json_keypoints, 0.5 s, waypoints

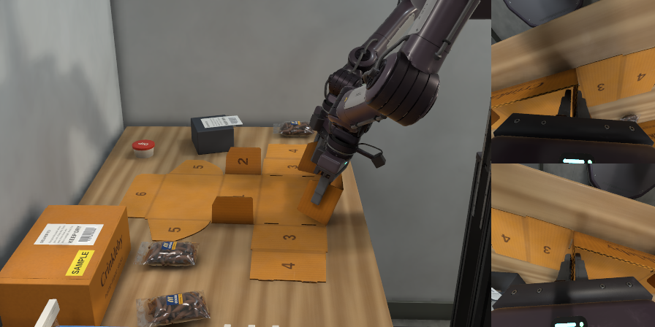R 313 -209 847, 33 -1 -94, -32 94 -13, 7. L 317 22 848, 34 -1 -94, 37 92 12, 8. Base. Camera 408 1242 1501, 5 -90 -42, -100 -5 -2
{"right": {"points": [273.3, -207.1, 960.5, 317.6, -221.2, 849.1, 309.1, -196.2, 845.7]}, "left": {"points": [277.1, 23.2, 960.6, 322.7, 34.7, 849.4, 312.3, 9.1, 845.9]}, "base": [0.0, 0.0, 0.000]}

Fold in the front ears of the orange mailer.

{"right": {"points": [266.5, -222.1, 963.8, 308.6, -245.5, 851.7, 312.1, -201.0, 852.6]}, "left": {"points": [271.9, 40.7, 963.0, 315.1, 62.4, 850.9, 316.0, 17.6, 851.6]}, "base": [0.1, 0.0, 0.000]}
